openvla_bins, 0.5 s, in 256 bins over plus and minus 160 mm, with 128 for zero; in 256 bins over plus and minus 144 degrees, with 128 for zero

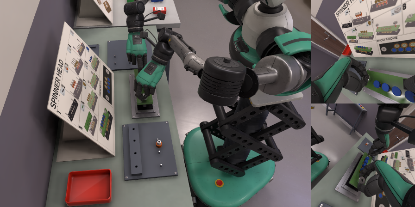R -57 -150 1112, -2 67 74, 12 73 -67, 17, tips 15 30 124, 24 62 126, 6 63 125, -10 43 56, -22 42 51. L -39 -36 1005, -3 67 74, 67 -54 51, 8, tips 15 -36 123, 23 -58 125, 6 -61 125, -10 -43 56, -22 -42 51. Base. Camera 808, 2 -67 -74

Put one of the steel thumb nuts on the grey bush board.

128 128 128 128 130 130 7 128 128 128 128 128 128 128 128 128 128 128 128 128 128 128 128 125 125 128 129 130 20 127 135 130 129 124 129 128 124 129 128 129 132 128 129 130 128 128 128
